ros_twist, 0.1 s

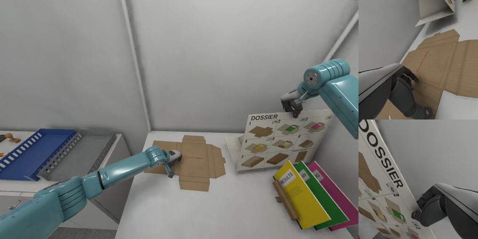R 557 -486 1166, -15 -46 -87, 97 9 -22, 0, tips 13 37 123, 20 48 124, 5 50 124. L 494 27 865, 0 -1 -100, -82 58 -1, 48, tips 13 -3 123, 16 -90 124, 6 -43 74. Base. Camera 118 0 1498, 77 1 -64, 1 -100 0

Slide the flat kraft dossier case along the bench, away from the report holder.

right_twist: {linear: {x: 0.000, y: -0.002, z: -0.068}, angular: {x: 0.00, y: 0.00, z: 0.00}}
right_gripper: {position: 0.000}
right_thumb: {thumb_x: 0.000, thumb_y: 0.000, thumb_z: 0.000}
right_index: {index_x: 0.000, index_y: 0.000, index_z: 0.000}
right_middle: {middle_x: 0.002, middle_y: -0.028, middle_z: -0.020}
left_twist: {linear: {x: -0.063, y: 0.087, z: -0.003}, angular: {x: 0.00, y: -0.04, z: 0.07}}
left_gripper: {position: 0.052}
left_thumb: {thumb_x: 0.011, thumb_y: 0.002, thumb_z: 0.001}
left_index: {index_x: 0.000, index_y: 0.000, index_z: 0.000}
left_middle: {middle_x: 0.000, middle_y: 0.000, middle_z: 0.000}
cmd_vel: {linear: {x: 0.000, y: 0.000}, angular: {z: 0.00}}
